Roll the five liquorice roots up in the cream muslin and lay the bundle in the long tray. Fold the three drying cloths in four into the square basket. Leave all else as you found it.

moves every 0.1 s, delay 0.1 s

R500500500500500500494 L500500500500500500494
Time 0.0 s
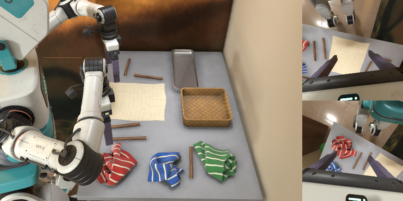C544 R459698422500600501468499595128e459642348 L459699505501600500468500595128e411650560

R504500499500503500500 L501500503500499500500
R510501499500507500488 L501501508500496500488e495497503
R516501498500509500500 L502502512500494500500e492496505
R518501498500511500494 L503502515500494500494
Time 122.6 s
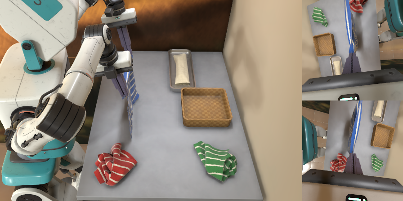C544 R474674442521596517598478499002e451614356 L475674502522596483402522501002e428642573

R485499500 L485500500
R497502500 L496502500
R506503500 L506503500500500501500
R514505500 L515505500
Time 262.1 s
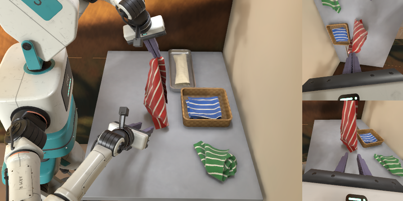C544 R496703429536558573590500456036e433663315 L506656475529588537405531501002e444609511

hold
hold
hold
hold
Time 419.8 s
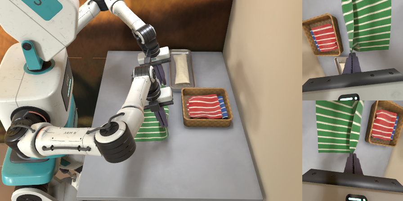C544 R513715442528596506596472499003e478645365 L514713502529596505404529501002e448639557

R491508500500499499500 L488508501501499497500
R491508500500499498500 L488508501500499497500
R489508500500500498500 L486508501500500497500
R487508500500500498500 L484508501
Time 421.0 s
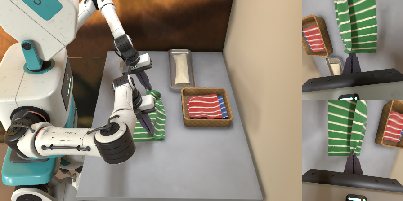C544 R501724442534594507594466499003e478645365 L498721503537593506407537501002e441641564

hold
hold
R497502500500500499500 L496503500
R493504500500500498500 L491506500
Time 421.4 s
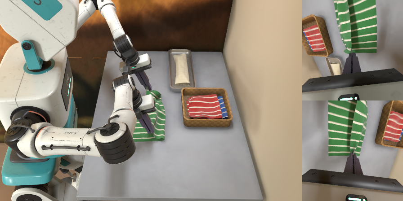C544 R500724442534594507594466499003e478645365 L498721503538592506407538501002e441641565

R491505500500500498500 L488507500500500501500
R490505500500500498500 L487508500
R490506500500500498500 L487509500
R490506500500500498500 L486509501e497499501
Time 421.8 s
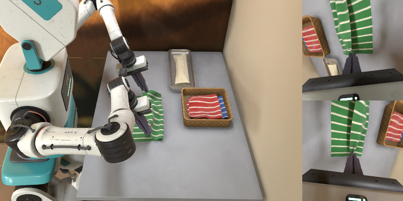C544 R497726442537593507593463499003e478645365 L494724503537593506407537501002e441642566

R490506500500500498500 L486509501e497499501
R490506500500500498500 L486509500500500501500e499503501
R489507500500500498500 L486509500
R490507500500500498500 L486509500
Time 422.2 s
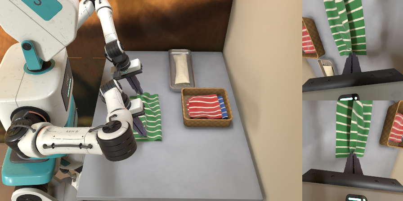C544 R492729442540592507592460499003e479646367 L487728503537593506407537501002e440643567

R491506500500500498500 L487508500
R493505500 L490507500
L494504500
R499501500
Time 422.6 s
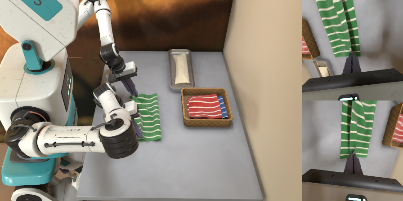C544 R488731443542590507591458499003e480647370 L482732503536593506407536501002e439644568

hold
hold
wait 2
R499500500500500500516 L500500500500500501516
L499500500
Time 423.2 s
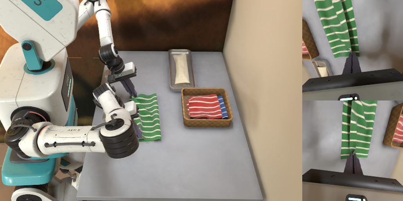C544 R488732443542591507591458499003e480647370 L481732503536593506407536501002e439644568

R499500499499500501500 L499500500500499501500
R498500499 L498500500
R495499500500500501500 L496500500499500502500
R492499500500500501500 L494499500499500503500
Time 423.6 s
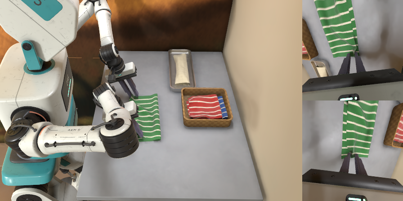C544 R487732442541591506591459499019e480647370 L481732503534594506406534500018e440644567

R490500500499500501500 L493498501500500503500
R488500499499500502500 L491498500500500504500
R488499499500501502500 L492498500499500504500
R489498499500501502500e499495503 L493497500499499504500
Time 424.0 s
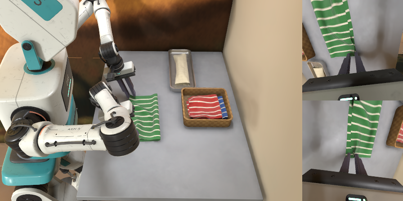C544 R482731442539592506592461499019e480646371 L477731503529596505404529500018e438644569

R490495500499500503500 L495493500500499505500
R491491500499500503500 L496489500500499505500
R493487499500500504500 L497484499499499504500
R494483499500500505500 L497481499499500504500
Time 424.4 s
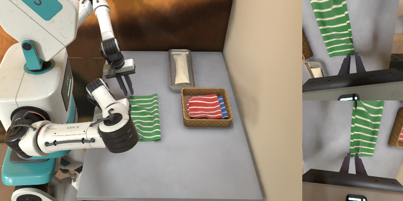C544 R478728442535594505594465499019e479644372 L475728503522597505403523498018e437643568

R495482499499500504500 L498483499499500504500e496491497
R497485499499500503500 L500487499500499503500
R499491500
R500497500 L500498500
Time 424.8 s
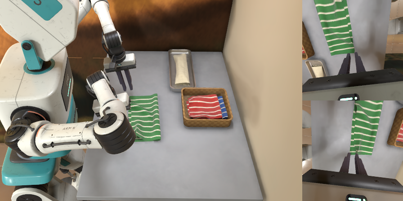C544 R477721442530595504595470499019e478641369 L475721503518598505402518497018e435639568

hold
hold
R501498496500500501500 L501500497499496500500
R503496492 L503500494498492501500
R504495489501500501500 L504500492498490501500
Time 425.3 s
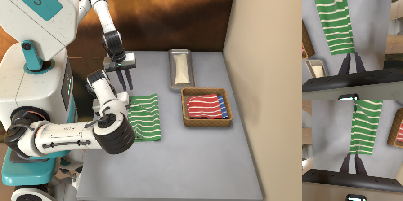C544 R477720441529596504596471499019e477641366 L475721502517598504402518493018e436639567

R504495488501500501500 L505500492498489501517
R504494487501500502500 L505500491498488501500
R504493486 L505499491497487501500
R505492486500500501500 L505499490497486500500
